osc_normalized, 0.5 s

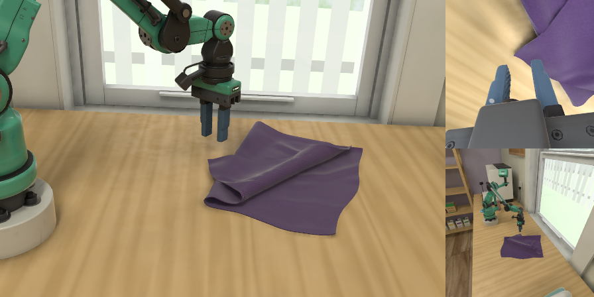R 355 -43 58, 0 -1 -100, 16 -99 1, 23. Camera -195 -615 420, 63 63 -44, 72 -69 4

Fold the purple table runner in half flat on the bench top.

[-0.033, 0.000, -0.234, -0.025, -0.010, -0.035, 0.40]
